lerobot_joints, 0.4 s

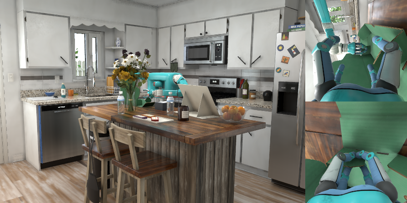R joints 93 41 -92 100 -96 70 122, 483 -113 974, 21 -1 -98, -72 68 -16, 3, tips 0 -8 123, 7 0 122, 0 8 123, -7 0 123. L joints 36 62 -47 117 -33 36 137, 373 100 1056, 0 -99 -11, -64 9 -76, 97, tips 0 56 123, 56 0 123, 0 -55 123, -55 0 123. Torso joints 489. Base. Camera 2311 2412 1340, -65 -75 -12, -75 66 0
{"right_j1.pos": 93.3, "right_j2.pos": 41.5, "right_j3.pos": -91.9, "right_j4.pos": 99.9, "right_j5.pos": -95.9, "right_j6.pos": 70.0, "right_j7.pos": 121.9, "right_grip.pos": 2, "right_thumb_x.pos": 0.0, "right_thumb_y.pos": -7.6, "right_thumb_z.pos": 122.9, "right_index_x.pos": 7.4, "right_index_y.pos": 0.0, "right_index_z.pos": 122.0, "right_middle_x.pos": 0.0, "right_middle_y.pos": 8.4, "right_middle_z.pos": 122.8, "right_ring_x.pos": -7.1, "right_ring_y.pos": 0.0, "right_ring_z.pos": 122.8, "left_j1.pos": 35.6, "left_j2.pos": 62.3, "left_j3.pos": -47.5, "left_j4.pos": 116.8, "left_j5.pos": -32.9, "left_j6.pos": 35.8, "left_j7.pos": 137.1, "left_grip.pos": 77, "left_thumb_x.pos": 0.0, "left_thumb_y.pos": 55.7, "left_thumb_z.pos": 122.9, "left_index_x.pos": 55.6, "left_index_y.pos": 0.0, "left_index_z.pos": 123.3, "left_middle_x.pos": 0.0, "left_middle_y.pos": -55.1, "left_middle_z.pos": 123.3, "left_ring_x.pos": -55.4, "left_ring_y.pos": 0.0, "left_ring_z.pos": 123.4, "t1.pos": 488.5, "forward.pos": 0.0, "left.pos": 0.0, "turn_left.pos": 0.0}

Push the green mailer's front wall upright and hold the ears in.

{"right_j1.pos": 92.8, "right_j2.pos": 41.1, "right_j3.pos": -92.1, "right_j4.pos": 99.1, "right_j5.pos": -95.7, "right_j6.pos": 69.9, "right_j7.pos": 121.3, "right_grip.pos": 0, "right_thumb_x.pos": -1.0, "right_thumb_y.pos": 4.4, "right_thumb_z.pos": 115.9, "right_index_x.pos": -6.6, "right_index_y.pos": 0.0, "right_index_z.pos": 113.0, "right_middle_x.pos": -2.0, "right_middle_y.pos": -7.6, "right_middle_z.pos": 112.8, "right_ring_x.pos": 6.9, "right_ring_y.pos": -1.0, "right_ring_z.pos": 114.8, "left_j1.pos": 35.7, "left_j2.pos": 62.2, "left_j3.pos": -47.7, "left_j4.pos": 116.6, "left_j5.pos": -33.1, "left_j6.pos": 35.3, "left_j7.pos": 137.1, "left_grip.pos": 78, "left_thumb_x.pos": 0.0, "left_thumb_y.pos": 55.6, "left_thumb_z.pos": 123.0, "left_index_x.pos": 55.2, "left_index_y.pos": 0.0, "left_index_z.pos": 123.9, "left_middle_x.pos": 0.0, "left_middle_y.pos": -55.4, "left_middle_z.pos": 123.2, "left_ring_x.pos": -55.7, "left_ring_y.pos": 0.0, "left_ring_z.pos": 123.4, "t1.pos": 488.3, "forward.pos": 0.0, "left.pos": 0.0, "turn_left.pos": 0.0}
